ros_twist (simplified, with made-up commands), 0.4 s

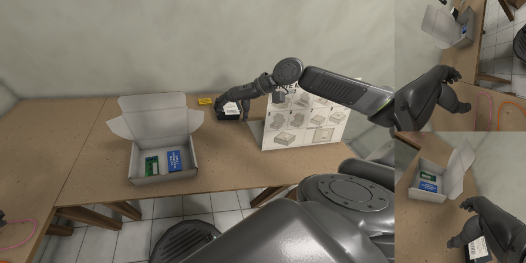R 383 -343 967, 4 6 -100, 70 71 6, 93, tips 15 -8 124, 21 97 125, 4 102 125, -12 102 122, -28 102 104. L 325 375 942, 32 13 -94, -39 92 0, 69, tips 15 -5 124, 21 -89 126, 4 -88 126, -13 -89 122, -27 -88 109. Base. Head -27 46. Camera 95 -37 1339, 56 -32 -77, -46 -89 3

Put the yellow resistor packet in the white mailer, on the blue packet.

right_twist: {linear: {x: 0.255, y: -0.057, z: -0.080}, angular: {x: -0.02, y: 0.06, z: -0.88}}
right_gripper: {position: 0.081}
right_thumb: {thumb_x: 0.001, thumb_y: 0.011, thumb_z: 0.001}
right_index: {index_x: 0.000, index_y: -0.006, index_z: 0.001}
right_middle: {middle_x: 0.000, middle_y: -0.008, middle_z: 0.000}
right_ring: {ring_x: 0.000, ring_y: -0.013, ring_z: 0.000}
right_little: {little_x: 0.001, little_y: -0.009, little_z: 0.004}
left_twist: {linear: {x: 0.001, y: -0.001, z: 0.000}, angular: {x: 0.00, y: 0.00, z: 0.00}}
left_gripper: {position: 0.069}
left_thumb: {thumb_x: 0.000, thumb_y: 0.000, thumb_z: 0.000}
left_index: {index_x: 0.000, index_y: 0.000, index_z: 0.000}
left_middle: {middle_x: 0.000, middle_y: 0.000, middle_z: 0.000}
left_ring: {ring_x: 0.000, ring_y: 0.000, ring_z: 0.000}
left_little: {little_x: 0.000, little_y: 0.000, little_z: 0.000}
cmd_vel: {linear: {x: 0.000, y: 0.000}, angular: {z: 0.000}}
head: {pan: 0.00, tilt: 0.00}
